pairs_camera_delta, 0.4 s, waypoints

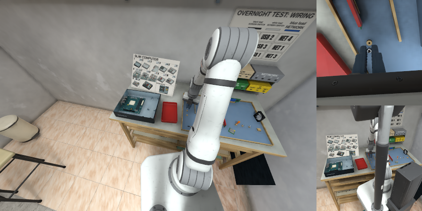R 232 12 813, 0 65 76, 89 35 -29, 8. Base. Camera 1536, 0 -64 -76

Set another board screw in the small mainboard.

position x=-31 y=-27 z=-15 rotation rx=+0.0 ry=-5.6 rz=-6.6 grip=-7 | base forward=+0 left=+0 turn_left=+0.0
